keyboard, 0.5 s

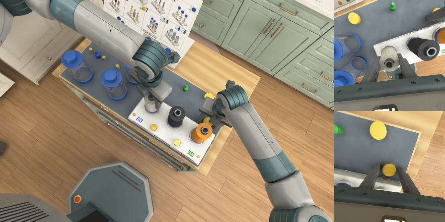R 212 759 196, 0 100 0, 88 0 -48, 60. L -20 653 251, 0 100 0, 73 0 -69, 53. Base. Camera 785, 5 95 30, 100 -5 0

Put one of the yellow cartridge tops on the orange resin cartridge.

R> a1 x48 L> z26
